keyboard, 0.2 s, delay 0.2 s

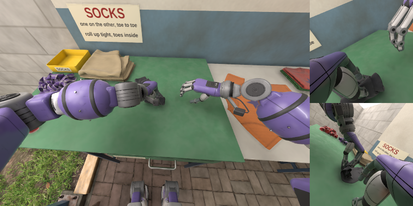R 150 375 292, -37 91 20, -80 -42 43, 41, tips 15 19 124, 21 75 125, 4 75 125, -13 76 122. L 5 407 316, 24 96 11, -23 17 -96, 6, tips 15 -32 126, 22 -53 126, 4 -52 126, -13 -48 122. Base. Head 0 55. Camera 1277, 0 82 57, 100 0 0

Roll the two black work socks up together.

L> d1 r3 w5 k6 q2 j1 x6 middle 0 1 0
